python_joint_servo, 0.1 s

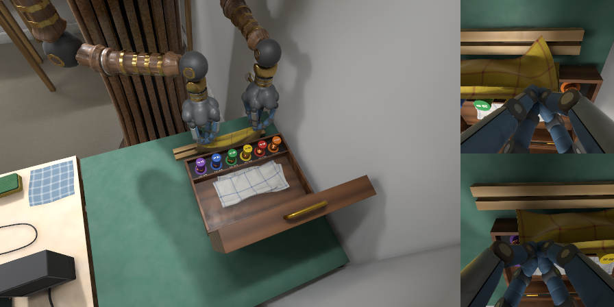R joints -19 -6 -38 108 -14 -93 9, 363 135 135, 26 4 -97, 68 71 21, 2, tips 0 -10 179, 9 0 181, -3 12 181, -13 4 178. L joints -22 -35 28 126 19 -80 -45, 364 339 134, 25 -7 -97, -67 70 -22, 0, tips 0 9 180, 10 2 184, -3 -8 183, -14 -1 178. Torso joints 606. Camera 839 -25 922, -43 25 -87, 35 93 9
right.servo_j([-0.334, -0.097, -0.655, 1.876, -0.251, -1.616, 0.155])
right.gripper.move(0.002)
right.move_thumb(0.000, -0.010, 0.179)
right.move_index(0.009, 0.000, 0.181)
right.move_middle(-0.003, 0.012, 0.181)
right.move_ring(-0.013, 0.004, 0.178)
left.servo_j([-0.391, -0.608, 0.488, 2.202, 0.336, -1.396, -0.794])
left.gripper.move(0.000)
left.move_thumb(0.000, 0.009, 0.180)
left.move_index(0.010, 0.002, 0.184)
left.move_middle(-0.003, -0.008, 0.183)
left.move_ring(-0.014, -0.001, 0.178)
torso.move(0.606)

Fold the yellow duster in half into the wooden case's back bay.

right.servo_j([-0.309, -0.033, -0.630, 1.807, -0.191, -1.584, 0.122])
right.gripper.move(0.000)
right.move_thumb(0.000, 0.027, 0.150)
right.move_index(-0.041, 0.000, 0.132)
right.move_middle(0.000, -0.041, 0.131)
right.move_ring(0.033, 0.000, 0.137)
left.servo_j([-0.423, -0.507, 0.530, 2.131, 0.311, -1.428, -0.813])
left.move_thumb(0.000, -0.030, 0.149)
left.move_index(-0.052, 0.000, 0.130)
left.move_middle(0.000, 0.052, 0.130)
left.move_ring(0.032, 0.000, 0.137)
